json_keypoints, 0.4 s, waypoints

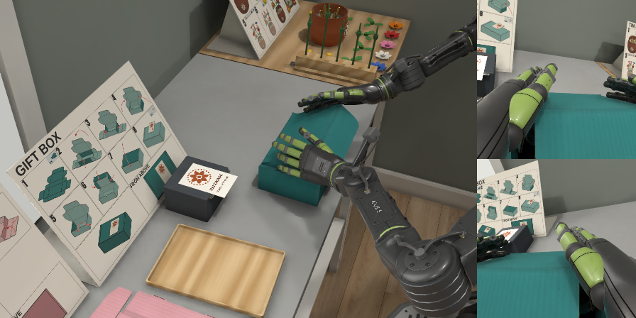R 490 -56 112, 13 81 -58, 99 -7 12, 30, tips 56 104 74, 27 143 97, 4 153 102, -17 138 104, -40 124 85. L 490 66 112, 13 -81 -57, -99 -7 -13, 30, tips 55 -104 74, 27 -144 96, 4 -153 102, -17 -137 105, -40 -123 84. Base. Camera 265 1055 948, 30 -70 -65, -91 -41 1
{"right": {"points": [475.2, -152.4, 181.4, 465.7, -54.0, 108.9, 515.0, -57.4, 115.1], "thumb": [55.6, 103.6, 74.4], "index": [26.7, 143.4, 97.0], "middle": [4.3, 153.4, 102.0], "ring": [-16.7, 137.9, 104.4], "little": [-39.8, 123.5, 84.8]}, "left": {"points": [474.1, 163.1, 180.1, 465.1, 64.0, 108.6, 514.4, 67.4, 115.1], "thumb": [55.2, -103.8, 74.4], "index": [27.0, -143.7, 96.2], "middle": [4.2, -153.5, 101.7], "ring": [-17.0, -136.6, 104.7], "little": [-39.8, -123.3, 84.4]}, "base": [0.0, 0.0, 0.000]}

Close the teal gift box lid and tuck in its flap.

{"right": {"points": [474.6, -154.2, 200.6, 455.6, -65.2, 118.4, 505.6, -64.4, 123.0], "thumb": [55.3, 103.6, 74.5], "index": [26.6, 143.4, 97.1], "ring": [-18.7, 141.5, 100.8], "little": [-39.9, 124.6, 83.6]}, "left": {"points": [479.1, 163.6, 187.6, 462.3, 72.6, 107.1, 512.0, 72.0, 113.0], "thumb": [54.9, -103.8, 74.3], "index": [27.1, -143.6, 96.4], "middle": [4.3, -153.2, 101.9], "ring": [-18.7, -141.0, 101.6], "little": [-39.8, -122.3, 85.4]}, "base": [-0.1, -0.1, 0.000]}
